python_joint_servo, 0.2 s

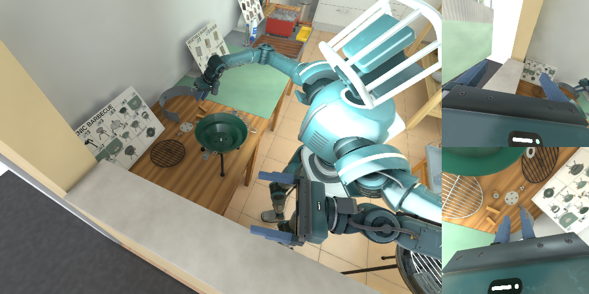R joints 80 63 -72 102 -111 85 -79, 532 -350 267, 40 -10 -91, 83 46 31, 22. L joints 57 126 -37 141 66 -8 -125, 394 320 531, 95 -30 -7, -30 -95 1, 110. Torso joints 500. Base. Camera 488 498 941, -4 -62 -78, -100 7 0
right.servo_j([1.397, 1.101, -1.251, 1.787, -1.943, 1.487, -1.382])
right.gripper.move(0.022)
left.servo_j([0.997, 2.194, -0.647, 2.456, 1.160, -0.141, -2.179])
left.gripper.move(0.110)
torso.move(0.500)
base.move(0.000, 0.000, 0.000)

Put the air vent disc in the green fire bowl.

right.servo_j([1.373, 1.080, -1.280, 1.626, -1.963, 1.413, -1.644])
